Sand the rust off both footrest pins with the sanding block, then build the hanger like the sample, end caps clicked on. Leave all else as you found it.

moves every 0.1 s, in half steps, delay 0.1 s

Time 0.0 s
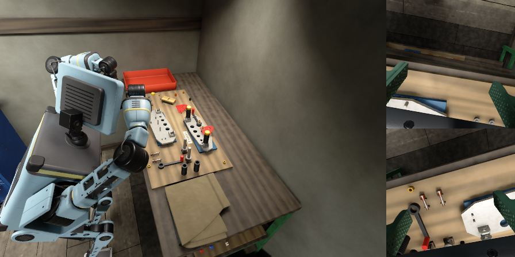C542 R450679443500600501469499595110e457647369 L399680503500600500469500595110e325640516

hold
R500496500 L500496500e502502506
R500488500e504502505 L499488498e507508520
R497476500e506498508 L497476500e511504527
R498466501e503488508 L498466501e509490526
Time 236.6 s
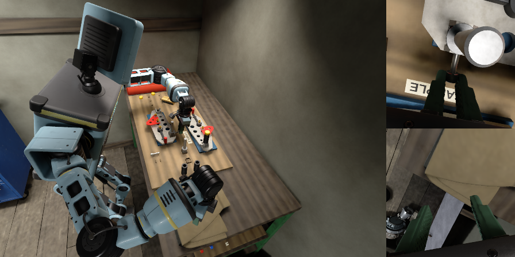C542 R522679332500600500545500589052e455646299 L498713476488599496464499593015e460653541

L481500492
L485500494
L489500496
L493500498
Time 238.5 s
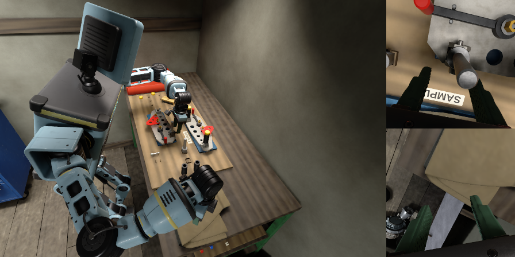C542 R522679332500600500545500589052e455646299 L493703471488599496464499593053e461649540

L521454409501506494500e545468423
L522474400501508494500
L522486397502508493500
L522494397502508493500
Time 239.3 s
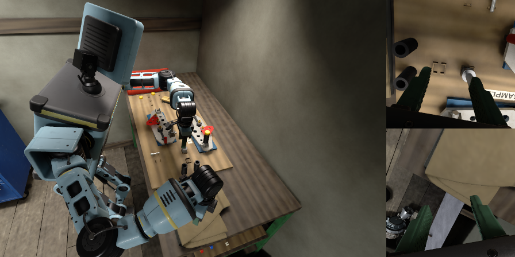C542 R522679332500600500545500589052e455646299 L503691429496600501475498597053e477641501

L519540413500508493500
L513550442
L509550473499502496500
L504534492
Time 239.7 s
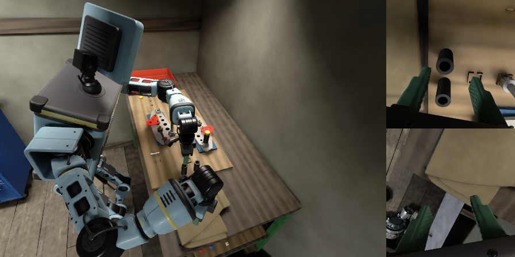C542 R522680332500600500545500589052e455646299 L507698412500600502480498598053e477644481

L502516499500502500500
hold
hold
L500500500
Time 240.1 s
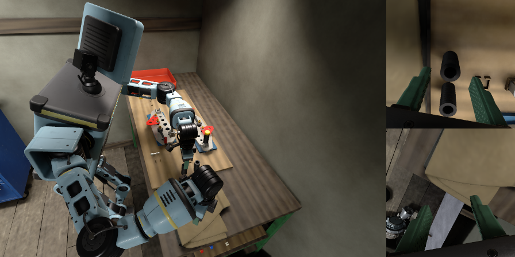C542 R522679332500600500545500589052e455646299 L508704409501600502482498598053e477647480

hold
L500502500
L501508502
L504516502
L503526500
L500536500
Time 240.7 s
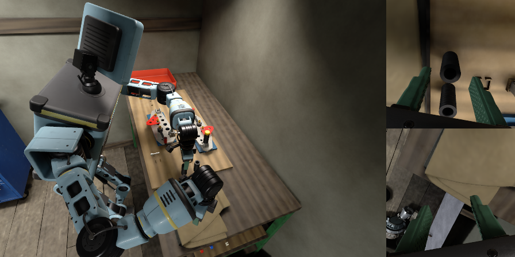C542 R522679332500600500545500589052e455646299 L508705410501600502482498598053e477648480

L500538500
L500536500
L500530500
L500520500
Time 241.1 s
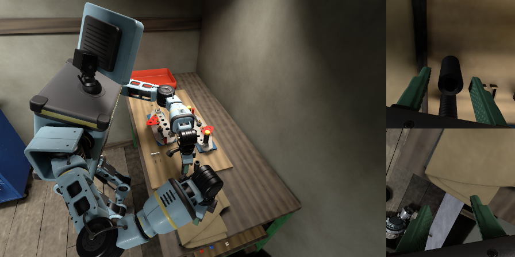C542 R522679332500600500545500589052e455646299 L508714410501600502482498598053e477652479

L500510500
hold
hold
L500500500499500498460
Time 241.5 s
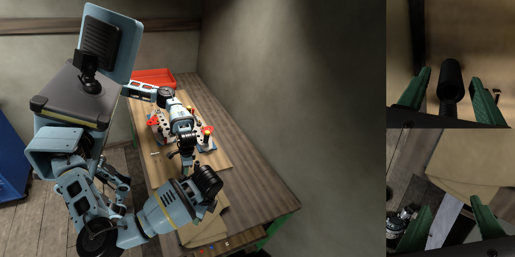C542 R522679332500600500545500589052e455646299 L508716410501600502482498598053e476654479

L500500500499500498460
L500500500500500500460
L500500500501500502465
hold
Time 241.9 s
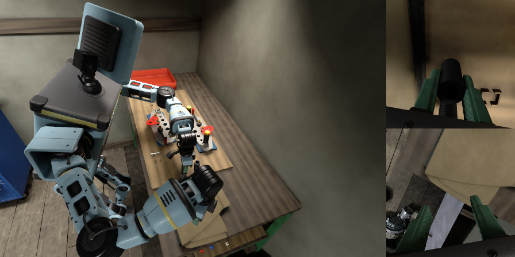C542 R522679332500600500545500589052e455646299 L508716410502600501482499598029e476654479

hold
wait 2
L500474500
L498446504
L492434526
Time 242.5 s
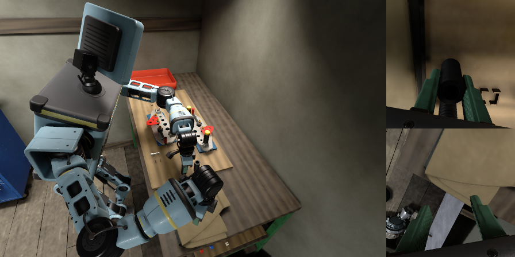C542 R522680332500600500545500589052e455646299 L508714410501600502482498598028e477653479

L482434552
L476440574
L472450585
L469454591
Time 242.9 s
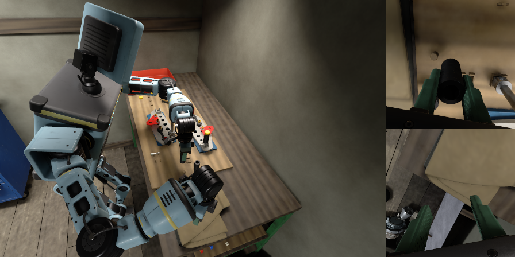C542 R522679332500600500545500589052e455646299 L505702417501600502482499598028e477645492

L469456591e484472595
L468456593e477470595
L468456593
L468456593
